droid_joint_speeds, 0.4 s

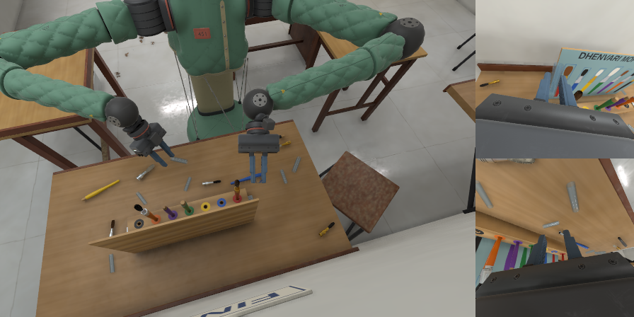R joints 103 74 -104 134 79 -57 11, 624 -275 105, 40 34 -85, -77 63 -11, 34. L joints 99 36 -97 119 26 -68 86, 823 -12 231, 90 -24 -37, -26 -97 0, 18. Torso joints 535. Base. Camera 1032 -122 807, -44 11 -89, 25 97 0

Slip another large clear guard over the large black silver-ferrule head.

[0.04, -0.21, -0.14, -0.05, 0.35, -0.30, -0.33, 0.70, -0.15, -0.16, -0.01, 0.09, -0.92, -0.27, 0.33, 0.87, 0.002, 0.000, 0.000, 0.000]
